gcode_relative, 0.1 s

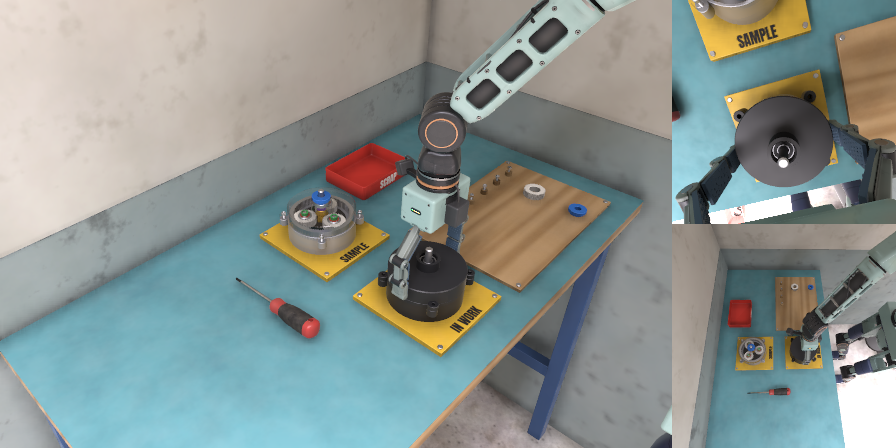R 495 86 919, 0 0 -100, 0 -100 0, 131. Base. Camera 83 720 1583, 56 -57 -60, -72 -70 -1

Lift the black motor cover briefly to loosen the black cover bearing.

G91 G1 X0.0 Y0.0 Z2.5 A0.0 B0.0 C0.0 S121.7
